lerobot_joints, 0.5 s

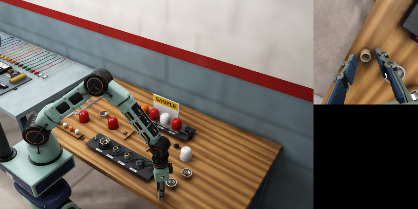R joints 50 46 -19 97 21 41 -35, 260 -470 36, 0 0 -100, 70 71 0, 44. Torso joints 438. Base. Camera -475 -1001 1190, 65 48 -59, 59 -81 -1
{"j1.pos": 49.9, "j2.pos": 46.0, "j3.pos": -19.2, "j4.pos": 96.6, "j5.pos": 21.3, "j6.pos": 40.9, "j7.pos": -35.1, "grip.pos": 32, "t1.pos": 438.4, "forward.pos": 0.0, "left.pos": 0.0, "turn_left.pos": 0.0}

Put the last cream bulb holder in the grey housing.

{"j1.pos": 50.1, "j2.pos": 46.4, "j3.pos": -19.0, "j4.pos": 96.6, "j5.pos": 21.4, "j6.pos": 40.6, "j7.pos": -35.2, "grip.pos": 15, "t1.pos": 438.4, "forward.pos": 0.0, "left.pos": 0.0, "turn_left.pos": 0.0}
